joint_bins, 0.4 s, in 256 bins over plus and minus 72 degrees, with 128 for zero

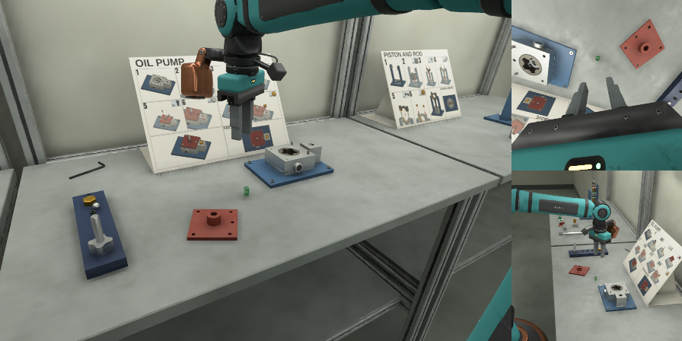R joints 17 -7 106 -1 81 -32, 557 -157 152, 0 -1 -100, -25 97 -1, 34. Camera 120 297 375, 59 -67 -45, -74 -67 3

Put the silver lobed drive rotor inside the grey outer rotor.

106 126 129 128 129 150 80
